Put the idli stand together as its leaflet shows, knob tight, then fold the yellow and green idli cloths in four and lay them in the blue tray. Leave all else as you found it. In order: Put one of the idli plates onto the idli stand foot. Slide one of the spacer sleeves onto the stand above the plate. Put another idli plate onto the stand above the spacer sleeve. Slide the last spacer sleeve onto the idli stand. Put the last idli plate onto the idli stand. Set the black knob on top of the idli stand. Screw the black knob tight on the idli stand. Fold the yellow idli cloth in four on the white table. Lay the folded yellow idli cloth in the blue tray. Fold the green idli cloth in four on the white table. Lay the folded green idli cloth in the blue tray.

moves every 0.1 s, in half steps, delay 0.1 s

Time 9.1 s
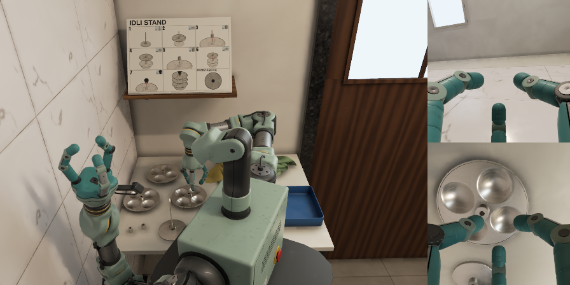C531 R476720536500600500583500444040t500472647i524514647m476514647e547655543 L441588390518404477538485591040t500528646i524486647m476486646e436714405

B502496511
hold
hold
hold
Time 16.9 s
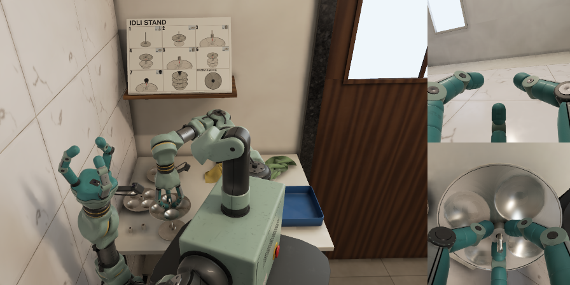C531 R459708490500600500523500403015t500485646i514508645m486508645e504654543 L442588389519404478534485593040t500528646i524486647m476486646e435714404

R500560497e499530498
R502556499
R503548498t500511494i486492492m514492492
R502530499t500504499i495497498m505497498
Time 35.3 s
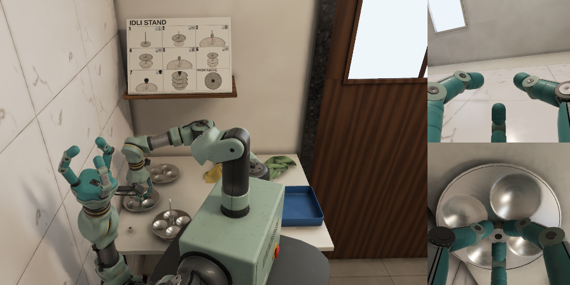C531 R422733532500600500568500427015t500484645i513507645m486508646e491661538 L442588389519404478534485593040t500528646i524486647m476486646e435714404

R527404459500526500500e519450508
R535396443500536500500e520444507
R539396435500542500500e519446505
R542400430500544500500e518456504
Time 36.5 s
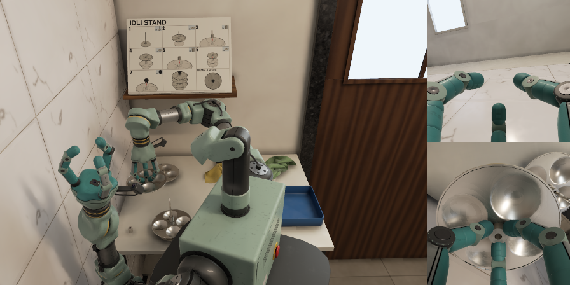C531 R436691509499600500520501402015t500484645i513507645m486508645e499641540 L442588389519404478534485593040t500528646i524486647m476486646e436714404

hold
hold
hold
R523498480
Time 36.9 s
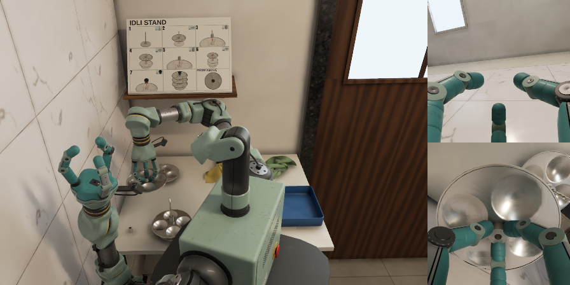C531 R436691508500600500519500402015t500484645i512507645m485507646e499641540 L442588389519404478534485593040t500528646i524486647m476486646e436714404

R544498462
R569500442500502500500
R582500432
R590500426
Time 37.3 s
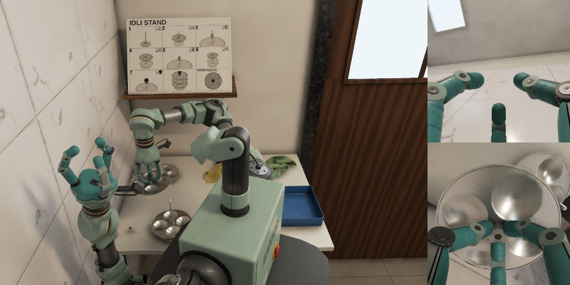C531 R442691504500600500519500402015t500484645i512507645m485507646e501641541 L442588389519404478534485593040t500528646i524486647m476486646e436714404

R588502428500502500500
R571506441
R548514458
R526522478
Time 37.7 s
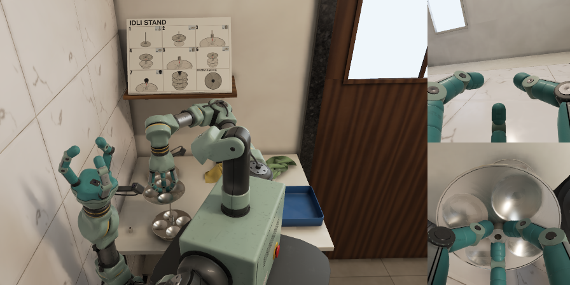C531 R456692493499600500518500402015t500484645i512507645m485507646e504643542 L442588389519404478534485593040t500528646i524486647m476486646e435714404

R511526489
R504526495
R502524496
R502516496t499515492i484492490m519486487
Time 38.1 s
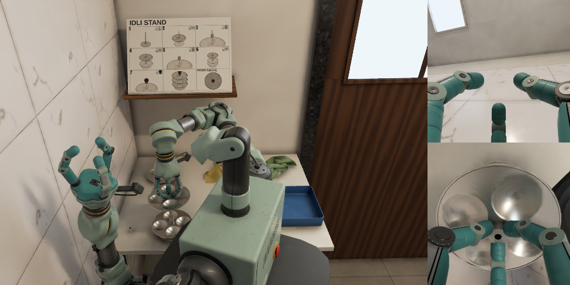C531 R459696490499600500518500402015t500484645i512507645m485507646e505646542 L442588389519404478534485593040t500528646i524486647m476486646e436714404

hold
hold
R500498497
hold
hold
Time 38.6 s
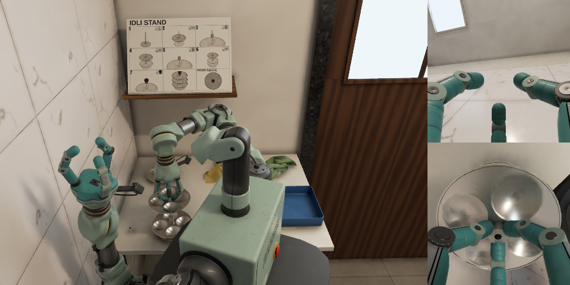C531 R459698490500600500518500402015t500484645i512507645m485507646e504647543 L442588389519404478534485593040t500528646i524486647m476486646e436714404

hold
R500518497t499515492i484493491
R502540499
R502562499
R502568499
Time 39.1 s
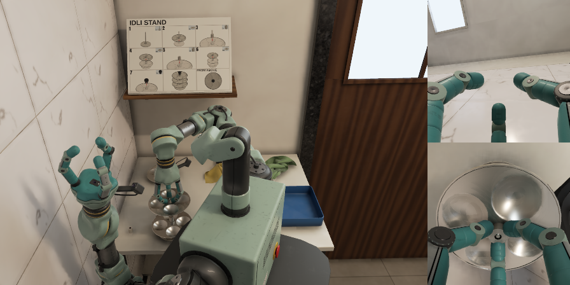C531 R459703490500600500518500402015t500484645i512507645m485507646e504649543 L442588389519404478534485593040t500528646i524486647m476486646e436714404

R500566497
R500560497t499511495i488495494m515489491
R502540496t500504498i496498498m505496497
Rt500499500i501500500m499500500
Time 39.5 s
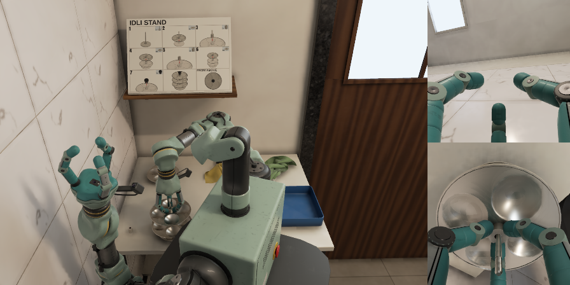C531 R459714490500600500518500402015t500484646i513507645m485507646e504656543 L442588389519404478534485593040t500528646i524486647m476486646e436714404

Rt500498500i502501500m498501500
Rt500497500i502502500m498501500
R502496499t500496500i503502500m497502500
Rt500495500i506503500m496503500
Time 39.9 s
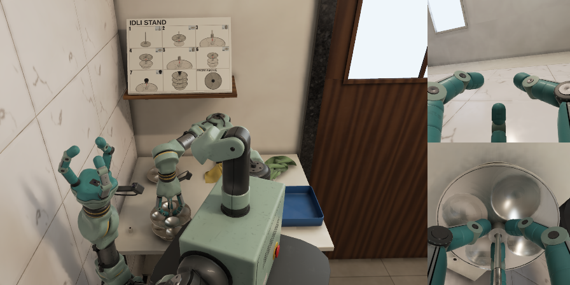C531 R459715490500600500518500402021t500481646i515509646m483509646e505657543 L442588389519404478534485593040t500528646i524486647m476486646e436714404

Rt500496500i505503500
Ri504503501
Rt500498501
Rm499501501
hold
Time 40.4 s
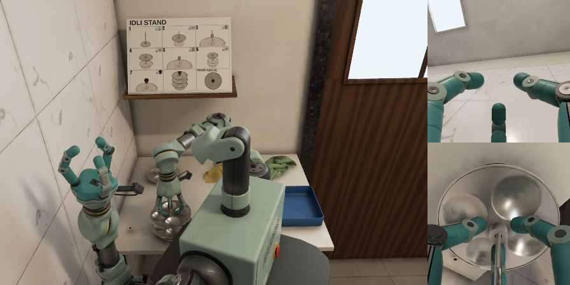C531 R459715490500600500518500402033t500475647i521512646m478512647e505657543 L442588389519404478534485593040t500528646i524486647m476486646e436714404

Ri501500500
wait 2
R500470497
R500440497
R500402497e496440495
R495384496
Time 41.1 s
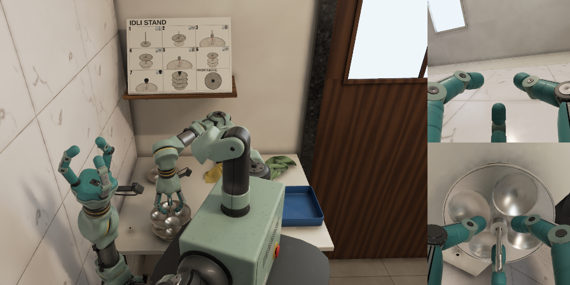C531 R459710490499600500518500402034t500475647i522512646m478512647e505655543 L442588389519404478534485593040t500528646i524486647m476486646e436714404

R470392500500494500500
R437418503500488500500
R404458493501482502500
R384492480501478502500
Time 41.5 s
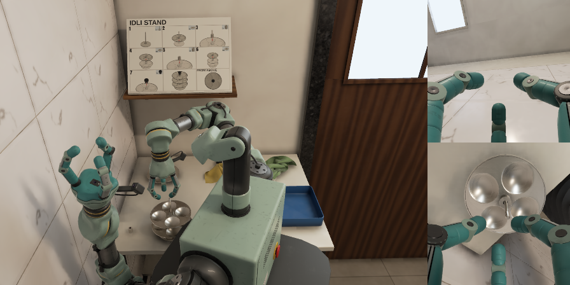C531 R453694491499600500521500402034t500475647i522512646m478512647e502645542 L442588389519404478534485593040t500528646i524486647m476486646e436714404

R380526471502476503500
R388554472502474503500
R408582485501474504500
R428604497501474504500
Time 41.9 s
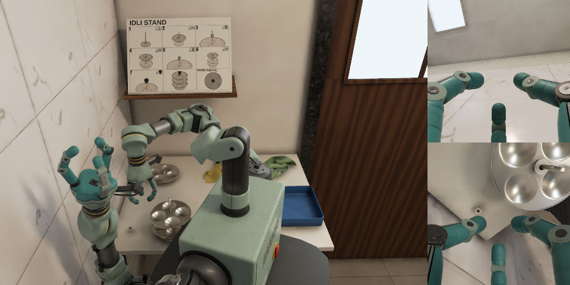C531 R433698487499600500535501406034t500475647i522512646m478512647e487644535 L442588389519404478534485593040t500528646i524486647m476486646e436714404

R442618507501476504500
R449620509501478504500
R459602509501480504500
R469580506501484504500
